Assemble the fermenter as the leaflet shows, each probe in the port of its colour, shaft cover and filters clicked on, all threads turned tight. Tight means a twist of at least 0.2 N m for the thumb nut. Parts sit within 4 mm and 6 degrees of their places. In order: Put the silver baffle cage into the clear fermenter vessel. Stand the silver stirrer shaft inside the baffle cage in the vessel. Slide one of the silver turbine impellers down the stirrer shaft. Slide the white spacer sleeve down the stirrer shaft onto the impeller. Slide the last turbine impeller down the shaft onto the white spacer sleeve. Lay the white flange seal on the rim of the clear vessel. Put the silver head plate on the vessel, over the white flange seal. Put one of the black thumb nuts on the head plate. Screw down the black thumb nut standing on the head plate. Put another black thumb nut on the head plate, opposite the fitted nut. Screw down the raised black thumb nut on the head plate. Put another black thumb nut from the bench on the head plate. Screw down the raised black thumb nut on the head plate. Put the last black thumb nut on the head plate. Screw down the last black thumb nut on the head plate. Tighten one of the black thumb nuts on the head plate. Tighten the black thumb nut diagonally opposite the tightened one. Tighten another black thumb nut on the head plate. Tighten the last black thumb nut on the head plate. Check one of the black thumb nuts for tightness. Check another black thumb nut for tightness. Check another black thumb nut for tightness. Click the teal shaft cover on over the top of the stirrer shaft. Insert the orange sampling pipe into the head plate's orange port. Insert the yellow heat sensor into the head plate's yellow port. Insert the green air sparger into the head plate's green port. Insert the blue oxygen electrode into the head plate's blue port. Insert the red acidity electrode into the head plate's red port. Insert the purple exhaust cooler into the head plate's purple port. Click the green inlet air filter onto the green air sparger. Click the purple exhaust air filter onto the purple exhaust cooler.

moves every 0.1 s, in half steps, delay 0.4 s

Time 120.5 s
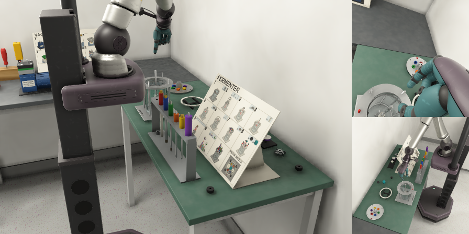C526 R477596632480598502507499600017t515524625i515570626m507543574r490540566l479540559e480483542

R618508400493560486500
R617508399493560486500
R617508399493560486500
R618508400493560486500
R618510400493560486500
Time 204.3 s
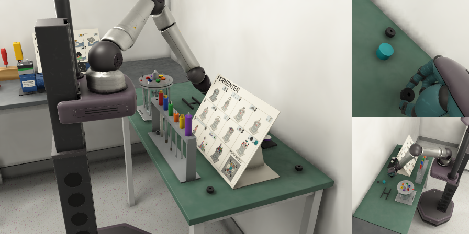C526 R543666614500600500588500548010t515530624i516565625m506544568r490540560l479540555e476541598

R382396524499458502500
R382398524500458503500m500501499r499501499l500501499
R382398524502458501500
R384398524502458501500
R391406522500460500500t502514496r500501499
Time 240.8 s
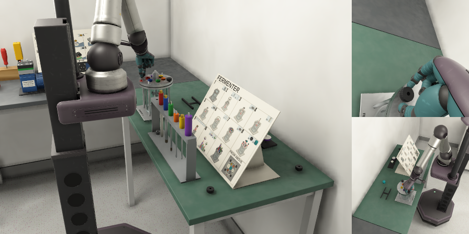C526 R459629640501600501519499598016t515525624i515569626m507543570r490541562l478540556e444501569

R500498474501506498500r500499501
R508498475
R512498473
R517500483i500494499
R528500520i501492499
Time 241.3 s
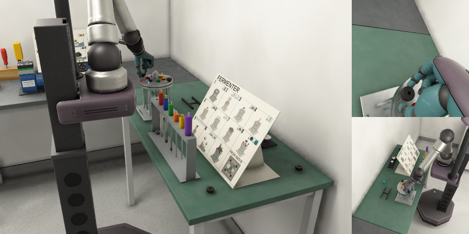C526 R458628639499600500540500592017t515525624i515570625m507543573r490541565l479539559e430502570

R532500549i501492499
R519500549
R501498530i500501500
R484498510500500500500
R474498507
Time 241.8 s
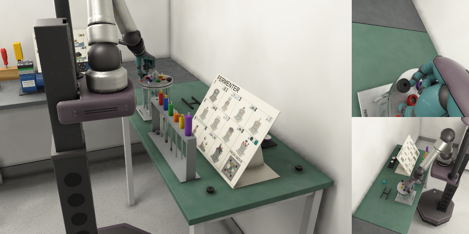C526 R461628636500600501541499591018t515524624i515571625m507543574r490540566l479539559e431502569

R471498510t504504500
R472498516t506505500
R477498522t508507500
R479498513t509510499
R472498477t508513498
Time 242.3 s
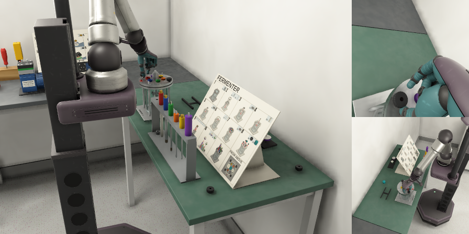C526 R462629642500600500541500591020t510521624i515569625m507543574r490540566l479539559e432503573

R472498446t504513498
R483498445t501508498
R501498464t497499500
R516500484t496495501
R525502489
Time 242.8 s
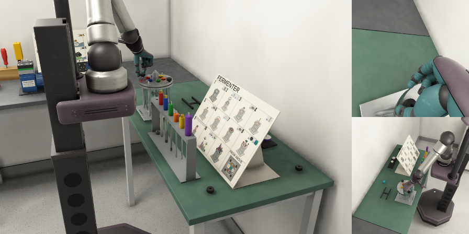C526 R457629644500600500541500591018t518523625i515569625m507543574r490540566l479539559e427504573

R528502484
R528500479i499495500
R522500474
R518500484i499491499
R526502522i500490499
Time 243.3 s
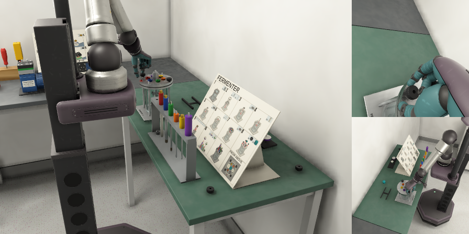C526 R456628639500600501540499592017t516526624i516573626m507543574r490540566l479539559e426502570

R531502551i501490498
R519500549
R501498530i500502500
R484498510i500504501
R474498507i500504501
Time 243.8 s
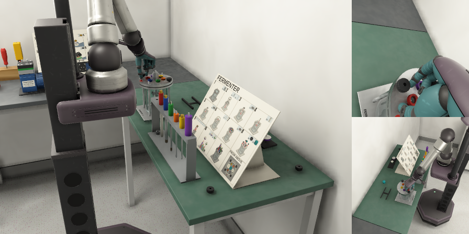C526 R461628636500600501541500591017t515525624i514570626m507543574r490540566l479539559e431502569

R473498511t503504500
R473498517t506505500
R478498521t508507500i500501500
R477498512t509510499
R471498479t509513499
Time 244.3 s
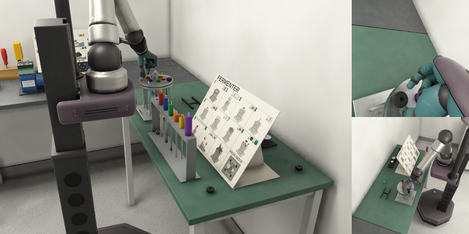C526 R462629642500600500541500591019t510521624i515568625m507543574r490540566l479539559e432503573

R469498446t505514498
R482498446t501508498
R501498464t497499500
R517500486t496495501
R525502489
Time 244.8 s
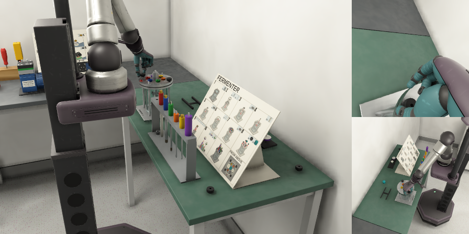C526 R457629644500600500541500591019t518523625i515569625m507543574r490540566l479539559e427504573

R528502484i499497499
R528500479i499495499
R522500474t499499500i499493499
R521500484
R528500520i500491499
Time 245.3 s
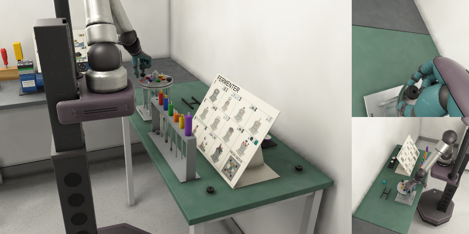C526 R456629639500600501540499592017t516526624i516573626m507543574r490540566l479539559e426502570

R531500551i501491499
R518500551
R500500528i500501500
R484498510i500504501
R475498505
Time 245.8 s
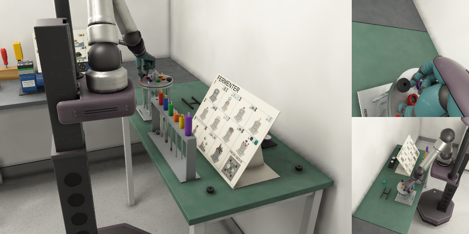C526 R461629636500600501541500591017t515524624i514570625m507543574r490540566l479539559e431502570

R473498511t504504499i500502500
R472498516t506505500
R477498522t508507500
R477498512t510510499
R472498477t509513498
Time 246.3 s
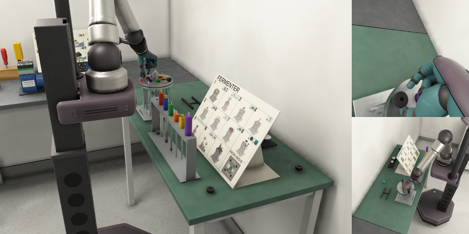C526 R462629642500600500541500591020t510521625i515569626m507543574r490540566l479539559e432503573

R469498446t505514498
R482498446t501507499
R501498464t497498500
R517500486t496495501
R525502489t496495501
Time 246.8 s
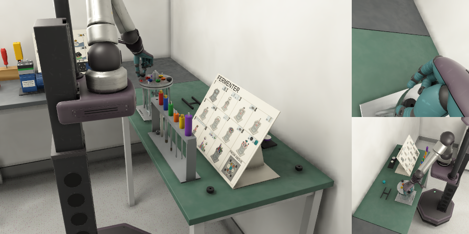C526 R457629644500600500541500591018t518523624i515569625m507543574r490540566l479539559e427504573

R528502484i499496500
R527500480
Ri500493499
Ri500492499
Ri501491498
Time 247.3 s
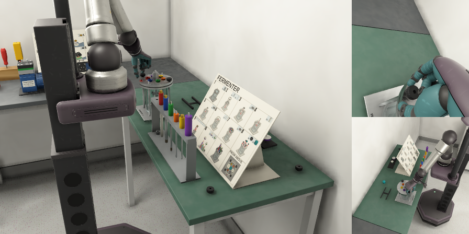C526 R456629639500600501540499592018t516525624i516573626m507543574r490540566l479539559e426502570

Ri501490498
Ri501490498
R499500494i501489498
hold
R502500488i502489498
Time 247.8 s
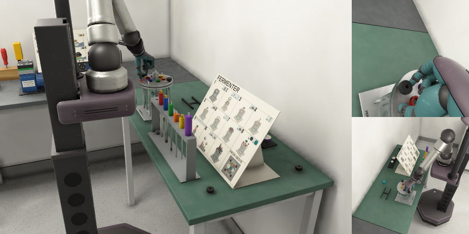C526 R460629637500600501541499591019t515524624i514573626m507543574r490540566l479539559e429502570

R506500484i502489498
R516500508i502488498
R527500543
R521500553
R507500539
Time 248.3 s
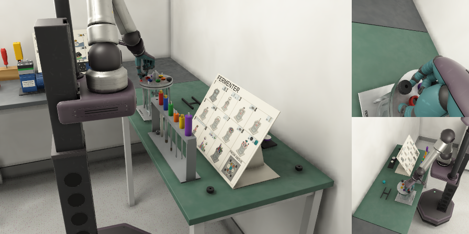C526 R460629637500600501541499591018t515524624i514572625m507543574r490540566l479539559e429502570

R489498517i499506501
R476498507i499508502
R472498508t503504500i499508502
R473498514t506505500
R476498519t508506499
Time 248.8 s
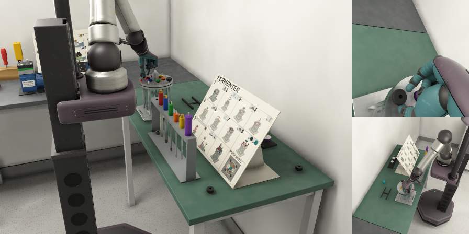C526 R463629642500600500541500591015t514522625i516560624m507543574r490540566l479539559e433503573

R479498522t509509499
R475498492t508512499
R467498455t505514498
R477498443t502511498
R494498457t498501500
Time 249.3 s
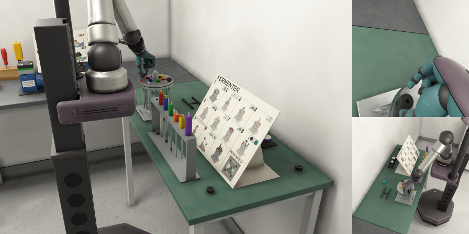C526 R459629643500600500541500591024t511517625i515569626m507543574r490540566l479539559e429504574

R512500479t496496501
R522500489t496495501i500498499
R527500486t498496500
R528500482t499498500i499496499
R525502476i499494499
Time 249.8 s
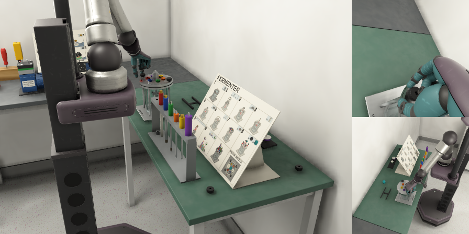C526 R455629639500600501541499591012t519530623i515571626m507543574r490540566l479539559e424503570

R520502475i500492499
R525502505i501491498
R531500544i501490498
R524500553i501492499
R508498538i500499500
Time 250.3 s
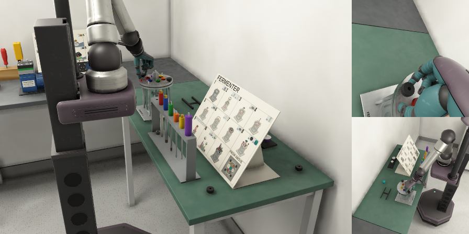C526 R459629637500600501541499591020t515524624i514575626m507543574r490540566l479539559e429502570

R490498515i500503501
R476498507i500504501
R472498508t503504500
R473498514t505505500
R475498518t507506500
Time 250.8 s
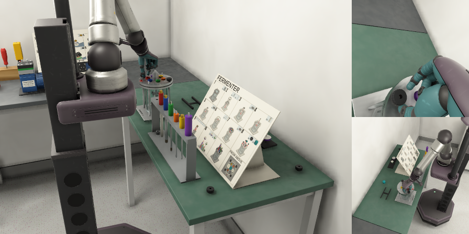C526 R463630642500600500541500591018t514522625i515565624m507543574r490540566l479539559e433503573

R478498521t509509499
R474498494t509512499
R469498456t506514498
R477498443t502511498
R494498457t498501500
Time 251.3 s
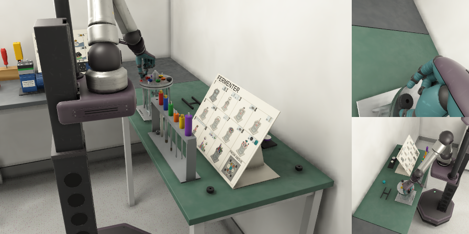C526 R459630643500600500541500591024t510517625i516569625m507543574r490540566l479539559e429504574

R511500478t497496501
R522500489t496495501
R527502486e516498503
R528500482t499498500i499496499
R525502476
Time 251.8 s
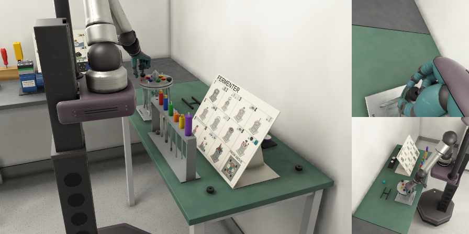C526 R455629639500600501541499591012t519530623i516571626m507543574r490540566l479539559e424503571

R520502475i499492499
R525502505i500491499
R533500542i500490499
R524500553
R508500538i500499500
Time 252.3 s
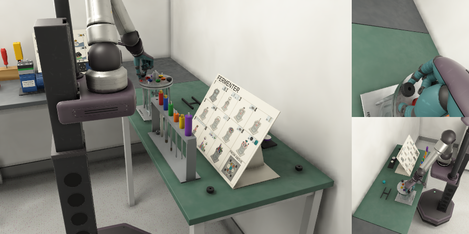C526 R459629637500600501540499591019t515525624i515575626m507543574r490540566l479539559e428502570

R489498517i500503500
R478498505
R474498507t503504499i500503500
R471500513t505505500
R475498518t507506500
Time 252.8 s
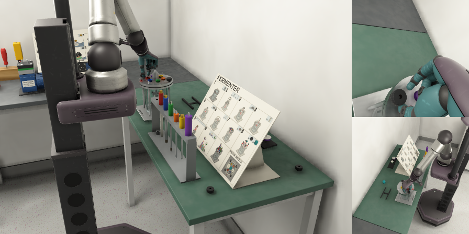C526 R463630642500600500541500591018t514522625i515565625m507543574r490540566l479539559e432504574

R479498522t509509500
R474498494t506510499i500498500
R466498456t503515498i501493499m500500498r500500498l500501499
R476498444t500517496i502488497m500500497r500500497l501500497
R494498457t499499500i500502500m499500501r500500501l500500501
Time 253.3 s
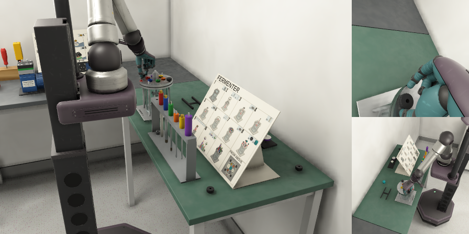C526 R459630643500600500541500591024t510517625i515569625m507543574r490540566l479539559e429504574

R512500479i499507501
R524502486i498506501m500500502r500500502l500500502
R530502486
R529502480
R525502476
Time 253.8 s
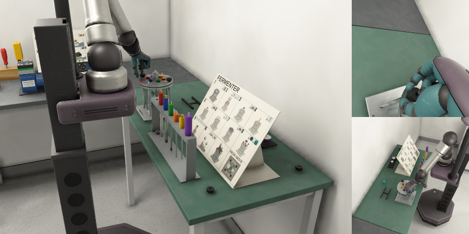C526 R454630639500600501540499591007t516532623i516565624m506543572r490540564l479539557e424503571

R520500475i499495500
R525500505i500493499
R531500544i500492499
R525500554i501494499
R509500539i500499500
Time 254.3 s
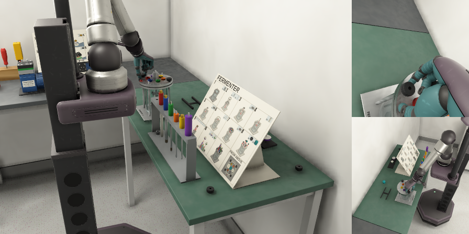C526 R459630637500600501541499591020t515524624i514575626m507543574r490540566l479539560e427503571

R490498515i500501500
R478498505t501504500
R474500507t502505500
R471500513t504506500
R475500518t507507500
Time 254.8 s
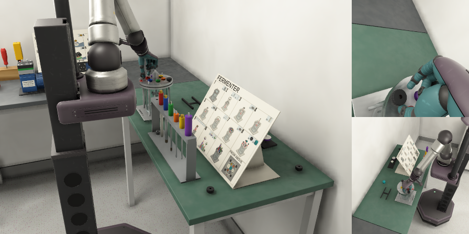C526 R463630642500600500541500591020t514521625i515567625m507543574r490540566l479539559e432504574

R478500523t510508499
R484500523t511511499i500501501
Rt512515498
Rt507516498
R502498501t502512498
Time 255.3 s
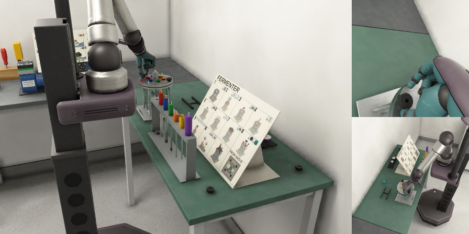C526 R460630643500600500541500591023t508518625i515569625m507543574r490540566l479539559e429504574

Rt498502500
Rt496496501
Rt494494501i500499499
Rt494494501
R496500483t494494501
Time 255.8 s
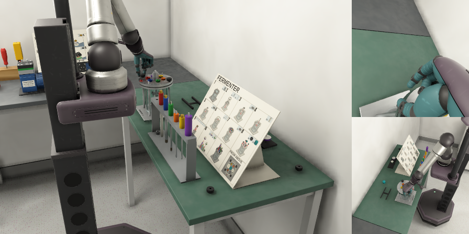C526 R458630647500600500541500591011t521531623i515570626m507543574r490540566l479539559e427505575

R481500451t494494500
R476500431
R487498443t495496500
R504498467t499499500
R519500487t502501500
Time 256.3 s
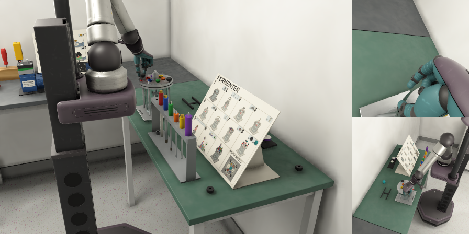C526 R457630646500600501541500591014t517527624i515569625m507543574r490540566l479539559e427505575

R526500488t503502500i500497500
R528500484t502502500i499496500
R525500479
R520500475i499492499
R520500488i500491499
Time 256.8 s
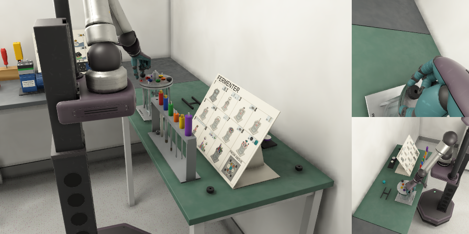C526 R455630639500600501540499592021t513522624i515572626m507543574r490540566l479539559e424503571

R528500526i501490498
R529500550
R517500548i501495499
R498500527i500502500
R482498509i500504501
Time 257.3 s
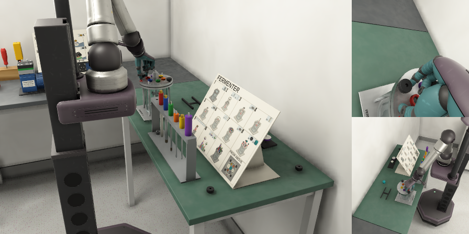C526 R460630636500600501541499591019t515524624i514573626m507543574r490540566l479539559e429502570

R475498505t502504500
R471500510t504505500
R472500516t507505500
R477500522t508507499i500501500
R475500511t510510499
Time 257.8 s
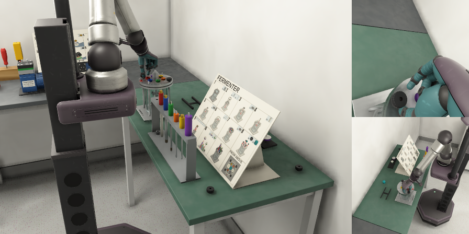C526 R463630642500600500541500591019t512521624i515567625m507543574r490540566l479539559e432504574

R469500475t510513499
R471498447t506515498
R485498446t501507499
R504496467t497498500
R517500486t496495501
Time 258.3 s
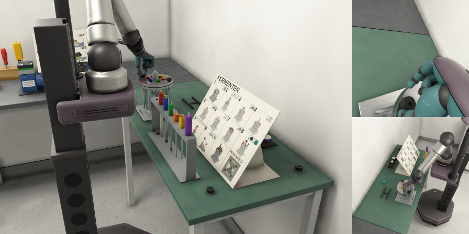C526 R458630644500600500540500591025t514517625i515569625m507543574r490540566l479539559e428505574

R525500489t496495501i499497500
R528500484i499496499
R526500478i499494499
R522500474
R521500487i500491499
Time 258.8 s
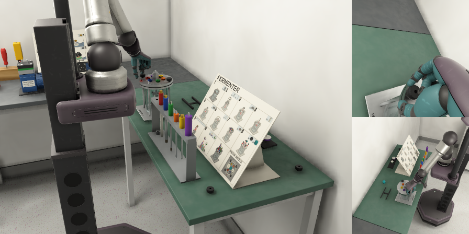C526 R455630639500600501540499592016t517527624i516572626m507543574r490540566l479539559e424503571

R528500526i501490499
R529500553i501491499
R516500550
R498500527i500502500
R482500509i500504501
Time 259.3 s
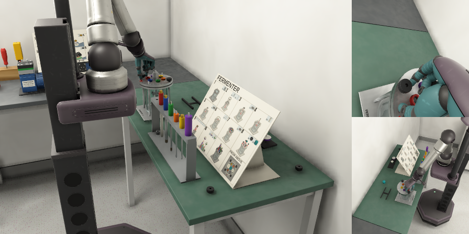C526 R460630636500600501541499591019t515524625i514573626m507543574r490540566l479539559e429502570

R475500505t503504499
R471500510t505505499i500502500
R472500516i500502500
R475500521t509507500
R474498510t511509500
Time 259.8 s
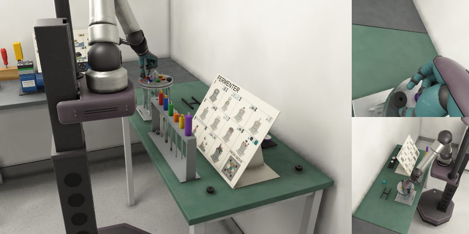C526 R463630642500600500541500591019t511521625i515567625m507543574r490540566l479539559e432504574

R465498476t513513499
R465498451t514516499
R484500450t506511498
R504498467t497499500
R518498484t495495501
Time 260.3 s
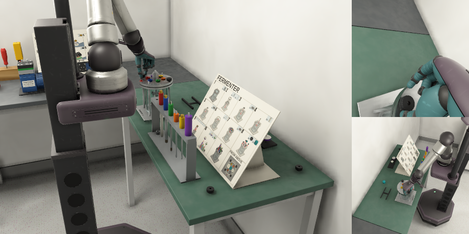C526 R459630644500600500541500591026t508516625i515569626m507543574r490540566l479539559e428505574

R523500491t495494501i500497499
Ri499497499
Ri499496499
Ri498495499
Rt499500500i498494499
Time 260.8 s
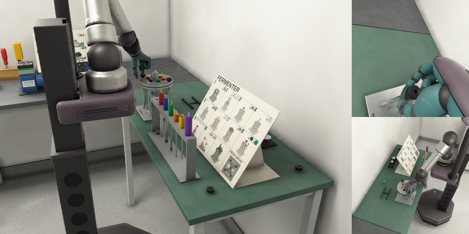C526 R455630639500600501540499592015t518528624i516572626m507543574r490540566l479539559e424503571

Ri498493499
Ri499492499
R506498492i500491499
R509488502i500490499
R511476512i501489498
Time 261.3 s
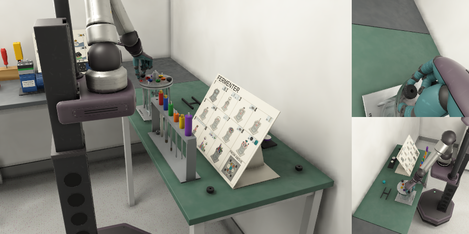C526 R457630638500600501540499592019t516524624i515573626m507543574r490540566l479539559e427503571

R510464513
R505456509i501491498
R500464503i500495499
Ri500504501
Ri499507501
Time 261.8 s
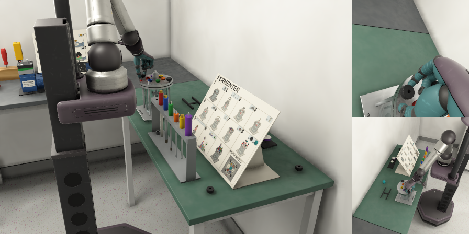C526 R458629639500600500541500591017t515524624i514570626m507543574r490540566l479539559e428502570

Ri500506501
hold
hold
R500474497t500496500i500505500
R505448494
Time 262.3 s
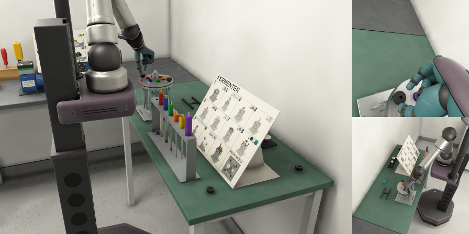C526 R459623640500600500541500591015t515525624i515566625m507543574r490540566l479539559e429500566

R520418482502504501500
R539402465502506501500t500498500
R567416441502512501500
R589444420502516504500
R601474409502518504500
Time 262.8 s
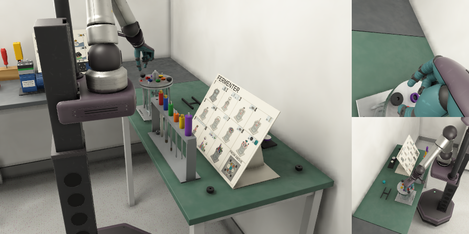C526 R459619640500600500541500591022t515522624i515573625m507543574r490540566l479539559e430499563

R605494407502518504500
R597504414503516503500
R586508423503514503500
R577508431502514501500
R573508436502514501500
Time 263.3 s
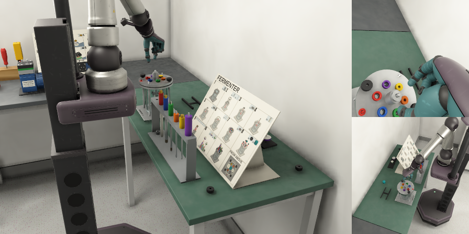C526 R474606628498600502549499587023t515520624i515573625m507543574r490540566l479539559e438493545

R571508436502512501500e530500476
R571508436503512503500e532502474
R572506435503512503500e533502473
R580508428503514503500e538504469
R590510419503516503500
